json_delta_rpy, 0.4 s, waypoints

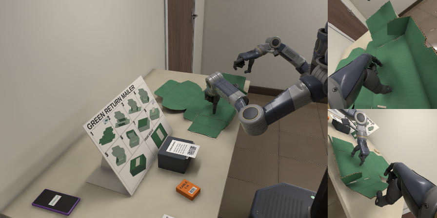R 470 -195 140, 29 24 -93, 71 59 38, 33, tips 15 13 109, 15 80 110, 6 44 74, -10 40 66, -21 39 60. L 535 38 17, 1 -1 -100, -32 95 -1, 48, tips 15 -3 125, 14 -88 126, 6 -44 68, -9 -40 60, -21 -39 54. Base. Camera 203 1236 742, 40 -76 -51, -89 -46 -2

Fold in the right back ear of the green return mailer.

{"right": {"position": {"x": 94.5, "y": 13.9, "z": -5.2}, "rotation": {"roll": -1.3, "pitch": -2.3, "yaw": 9.1}, "thumb": {"thumb_x": -0.1, "thumb_y": -0.1, "thumb_z": 0.1}, "index": {"index_x": -0.1, "index_y": 0.3, "index_z": -0.6}, "middle": {"middle_x": 0.0, "middle_y": 0.3, "middle_z": -0.7}, "ring": {"ring_x": -0.1, "ring_y": 0.7, "ring_z": -0.8}, "little": {"little_x": 0.2, "little_y": 0.0, "little_z": 0.0}}, "left": {"position": {"x": -0.4, "y": 1.7, "z": -16.2}, "rotation": {"roll": 0.3, "pitch": 0.4, "yaw": -0.3}, "grip": 0.51, "thumb": {"thumb_x": 0.9, "thumb_y": 0.5, "thumb_z": 0.6}, "index": {"index_x": 0.9, "index_y": -2.1, "index_z": -0.2}, "middle": {"middle_x": 0.0, "middle_y": 0.0, "middle_z": -1.0}, "ring": {"ring_x": -0.9, "ring_y": -2.1, "ring_z": -0.8}, "little": {"little_x": -0.3, "little_y": -1.0, "little_z": -0.7}}, "base": {"forward": 0.1, "left": -0.1, "turn_left": 0.0}}
